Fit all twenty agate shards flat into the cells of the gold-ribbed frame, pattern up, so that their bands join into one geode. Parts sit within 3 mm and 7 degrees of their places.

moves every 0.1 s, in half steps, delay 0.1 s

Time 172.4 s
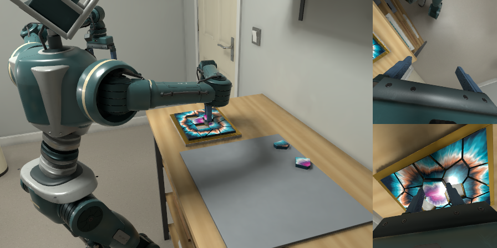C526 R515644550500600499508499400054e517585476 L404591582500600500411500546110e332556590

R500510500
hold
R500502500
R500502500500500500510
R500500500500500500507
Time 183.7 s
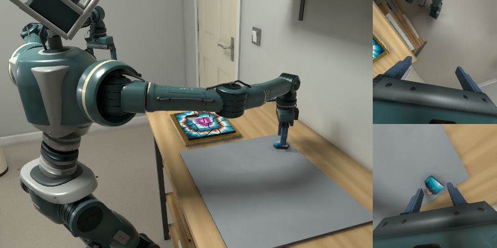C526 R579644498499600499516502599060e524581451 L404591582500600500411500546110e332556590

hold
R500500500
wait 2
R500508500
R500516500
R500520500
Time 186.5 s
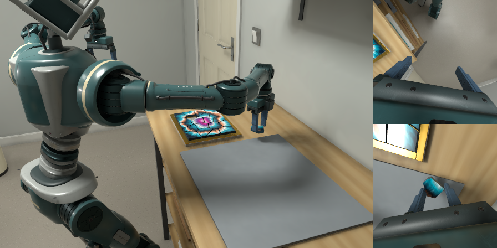C526 R556638515499600499582501557046e524578449 L404591582500600500411500546110e332557590

R407498566499592502500
R407500566499592502500
R407500566500592500500
R409500566500592500500
R409502566500592500500
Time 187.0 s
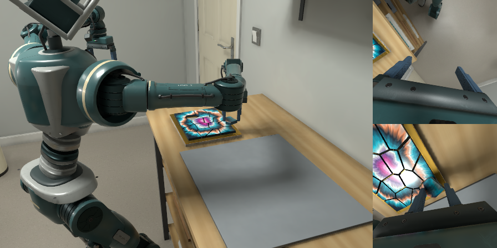C526 R535637531499600499599500487046e523579457 L404591582500600500411500546110e332556590

R409504566499592502500
R409508566499590502500
R409510564500590500500
R417514560500584500500
R425516552500576500500
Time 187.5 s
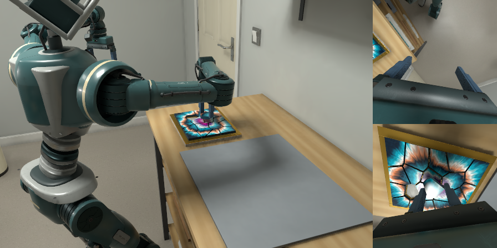C526 R509640550500600499553500415046e517583476 L404591582500600500411500546110e332556590

R441514543500562500500
R455510532500546500500
R470508522500530500500
R481504513500518500500
R492502506500510500500
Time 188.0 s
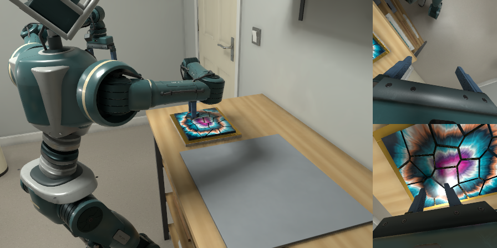C526 R498642558500600499518499402046e512585485 L404591582500600500411500546110e332556590

hold
hold
R500500500500500500500
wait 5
R498506499
R498512499
R500514500
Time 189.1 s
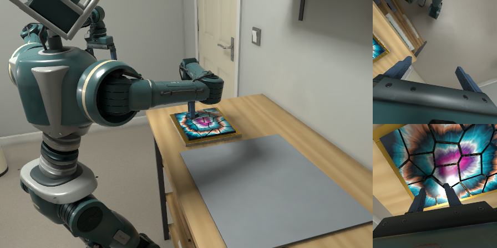C526 R497644558500600499516499401046e512586486 L404591582500600500411500546110e332556590

R500512500
R500510500
R500506500
hold
R500502500498500499510
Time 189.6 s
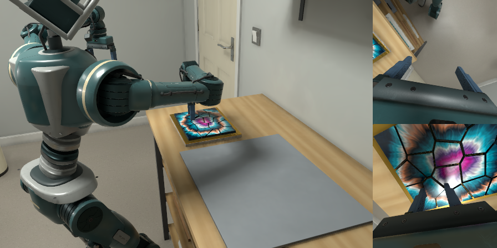C526 R498646558500600499516499401046e511587486 L404591582500600500411500546110e332556590

R500500500498500499507
R500500500500500500500
hold
hold
hold
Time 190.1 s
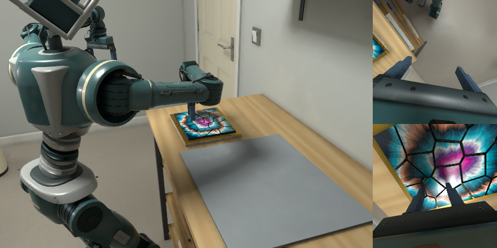C526 R498646558500600499516499401053e511587486 L404591582500600500411500546110e332556590

R500490500
R500478500500498500500
R504472501500486500500
R508474502500472500540
R513466504500452500540
R518454503500434500540
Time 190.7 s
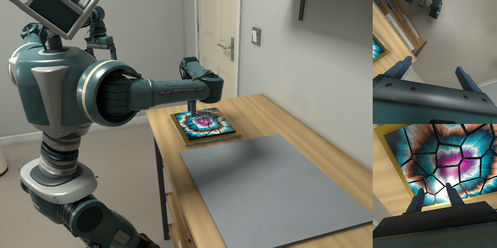C526 R499640559500600499529499404060e512583486 L404591582500600500411500546110e332556590

R522444505500422500540
R522440505501416498536
R521438506500412500500
R523438507498410499500
R523438507500410500500
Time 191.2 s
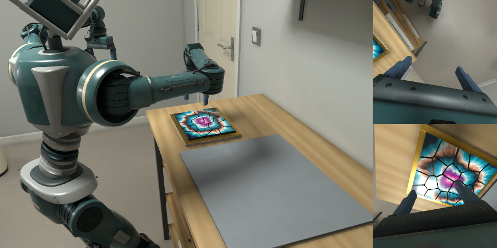C526 R504625560500600499586499449105e512575487 L404591582500600500411500546110e332556590

R524438505500412500500
R522442505500418500500
R519450506500426500500
R515462505500440500500
R510470503500456500500
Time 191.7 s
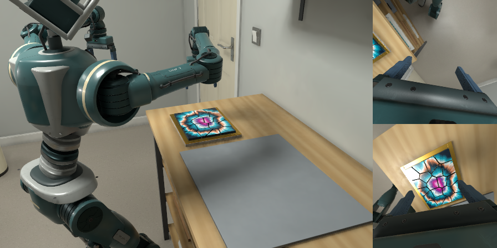C526 R510610561500600499598500519109e511567489 L404591582500600500411500546110e332556590

R506480502500472500500
R504490501500486500500
R502498501500494500500
hold
hold
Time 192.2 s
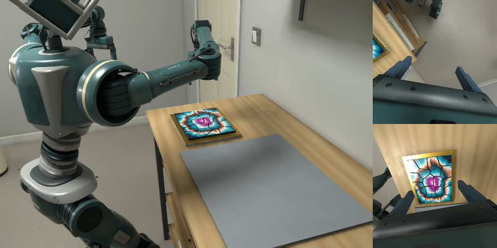C526 R511607562500600499593500537109e511566489 L404591582500600500411500546110e332556590

hold
hold
hold
hold
hold
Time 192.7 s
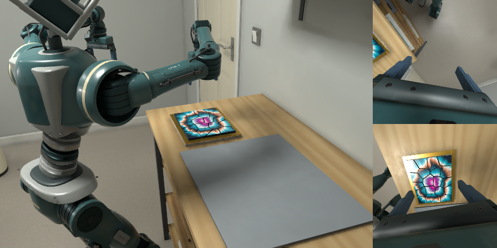C526 R511607562500600499593500537109e511566489 L404591582500600500411500546110e332556590

hold
hold
hold
hold
hold
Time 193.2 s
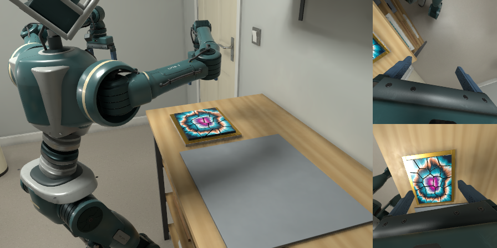C526 R511607562500600499593500537109e511566489 L404591582500600500411500546110e332556590

done
